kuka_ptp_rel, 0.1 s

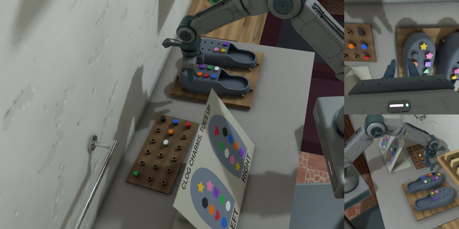R joints 32 45 9 83 -8 53 -7, 595 -258 121, 0 0 -100, -22 -98 0, 32. Torso joints 592. Base. Camera 564 863 1272, 7 -63 -77, -100 -1 -8

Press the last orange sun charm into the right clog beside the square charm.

PTP_REL {A1 -2.15, A2 0.96, A3 -0.14, A4 -0.73, A5 0.48, A6 -0.19, A7 2.65}
SET_torso({t1 1.2})
